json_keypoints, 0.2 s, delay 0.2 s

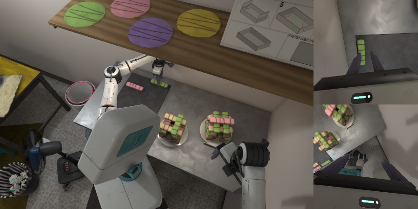R 383 -179 412, 0 0 -100, 0 -100 0, 128. L 476 548 88, -1 -1 -100, -71 -71 2, 37. Base. Camera 111 -200 1175, 20 46 -86, 89 -45 -3
{"right": {"points": [383.7, -179.7, 531.9, 383.5, -105.3, 412.1, 383.5, -253.3, 411.6]}, "left": {"points": [477.0, 549.4, 208.4, 455.9, 527.8, 88.8, 495.8, 567.8, 87.9]}, "base": [0.0, 0.0, 0.000]}

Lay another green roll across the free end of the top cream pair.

{"right": {"points": [383.8, -180.0, 531.7, 383.4, -105.6, 411.9, 383.5, -253.6, 411.4]}, "left": {"points": [482.4, 570.6, 185.2, 460.7, 552.9, 65.1, 505.0, 587.9, 65.2]}, "base": [-0.1, 0.0, 0.000]}
